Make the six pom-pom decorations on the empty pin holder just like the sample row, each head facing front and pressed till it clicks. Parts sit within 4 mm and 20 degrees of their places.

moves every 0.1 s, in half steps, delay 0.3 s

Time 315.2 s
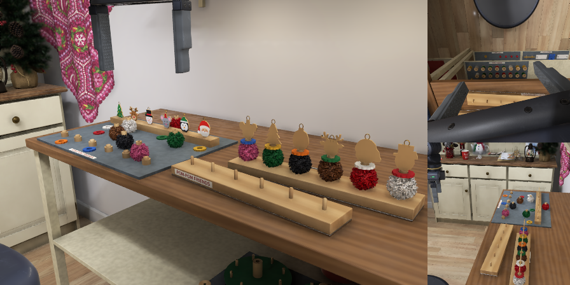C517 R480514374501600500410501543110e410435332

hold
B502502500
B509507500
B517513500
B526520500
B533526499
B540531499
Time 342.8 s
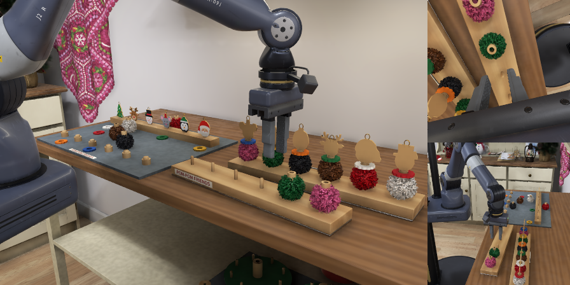C517 R530561426500600500429500430030e460459422

R422498575
R422496575500500500500
R422496575
R424496574
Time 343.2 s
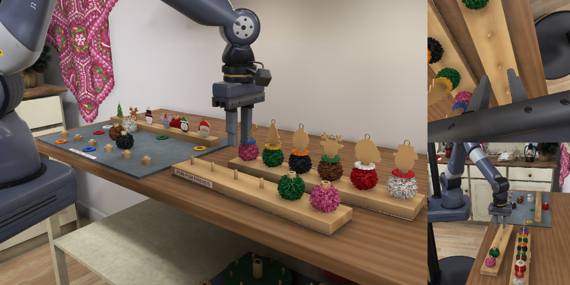C517 R514560442500600500429500430030e449451429

R424496574
R425496572
R426498573
R424498574
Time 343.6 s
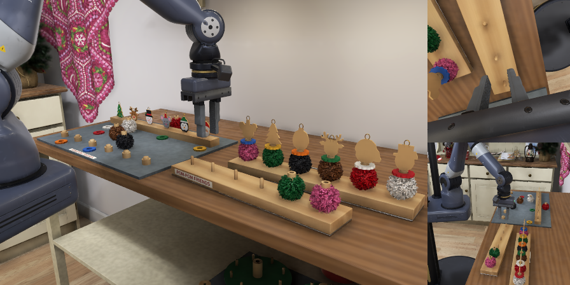C517 R497560459501600500429500430030e439446435

R422496575
R424496574
R424496574500500500500
R424498574
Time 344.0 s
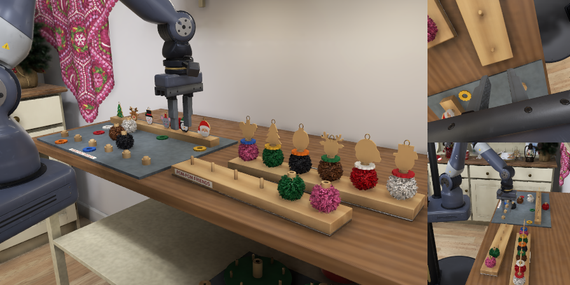C517 R480559475501600500429500430030e430443441

R426498573
R427496575
R429496574
R431500567
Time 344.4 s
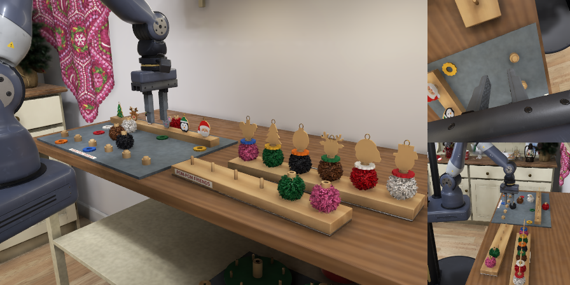C517 R466559489501600500429500430030e423442446

R437502561
R446504556
R454508546
R463512538
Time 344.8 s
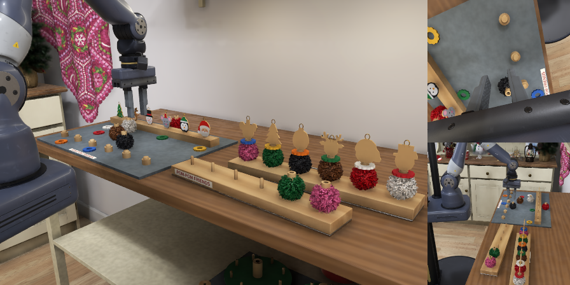C517 R448558507501600500429501430030e417442452

R471512528
R478510521
R485506514
R492504505
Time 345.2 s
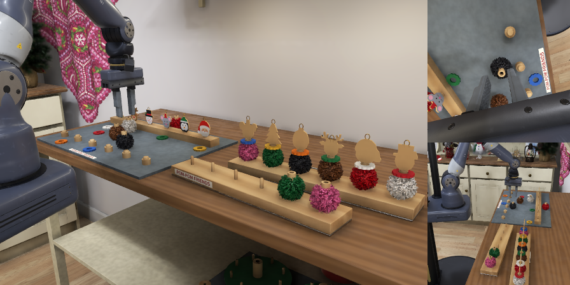C517 R438561516500600500429500430030e414444459

hold
hold
hold
R502498499
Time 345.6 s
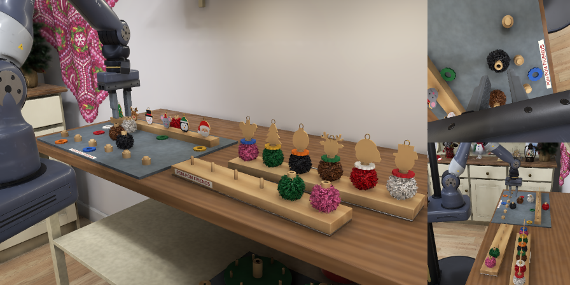C517 R435562519500600500429500430030e413446462

R502502499
R502514499
R502530496
R502542496
R501544497
R501536497
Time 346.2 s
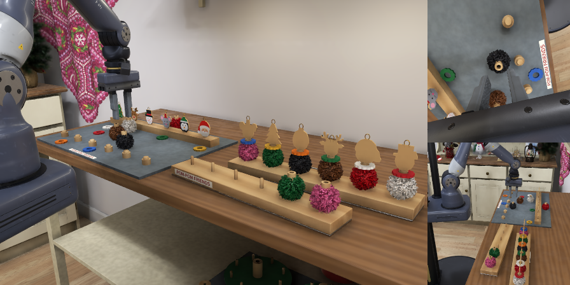C517 R435563519500600501429500430030e414446463

R501524497
R502512499
hold
hold
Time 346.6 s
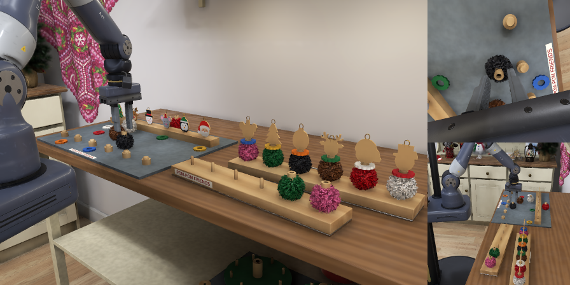C517 R435572519500600500429500430030e416450468

R499498498
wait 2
R501500497
R502500496
hold
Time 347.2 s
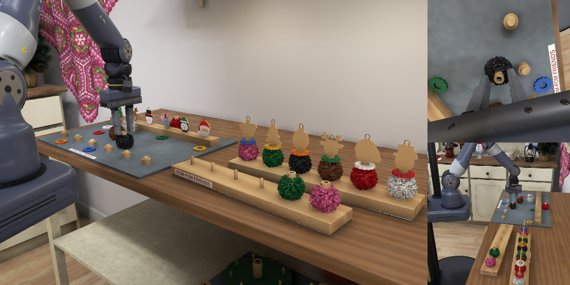C517 R435574519500600501429500430030e417450469

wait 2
R499498498498500501497
R499498498498500501496
hold
R502500499500500500497
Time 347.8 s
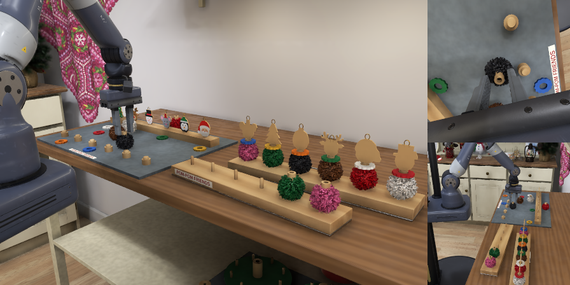C517 R436574519500600501429500430030e417450469

hold
R501498497502500499497
R499498498
R499498498500500500497
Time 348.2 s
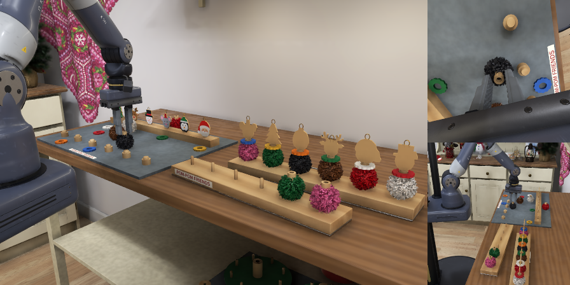C517 R436574519500600500429500430023e417451469

hold
R502500499500500500497
hold
hold
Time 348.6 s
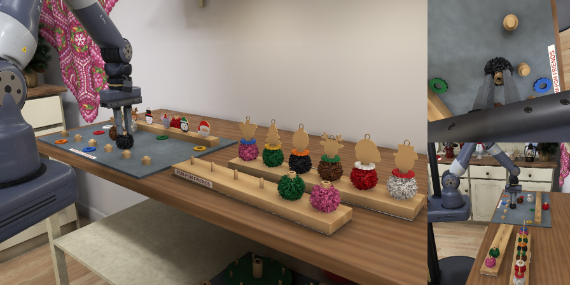C517 R436574519500600500429500430017e417450469

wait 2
R501482497
R504464495
R517456482
R535460466
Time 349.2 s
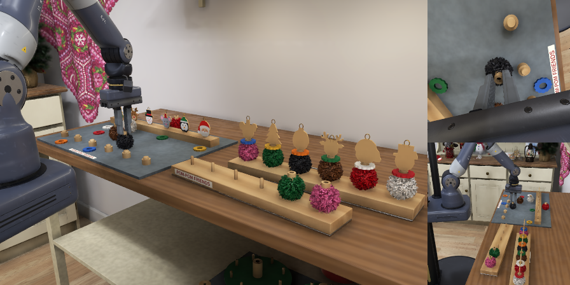C517 R436574519500600500429500430015e417450469

R554472447
R569482433
R574486427
R574490427500500500497
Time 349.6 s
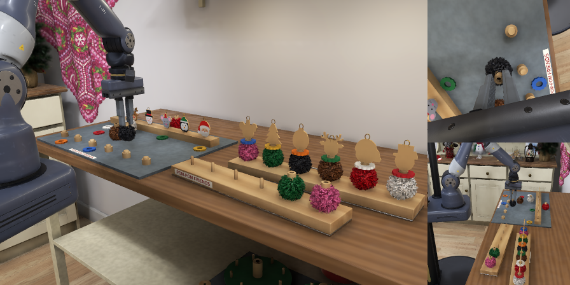C517 R440566515500600500429500430015e416446462

R576490426500500500496
R578490425500500500509
R578490425
R576492426499500498497
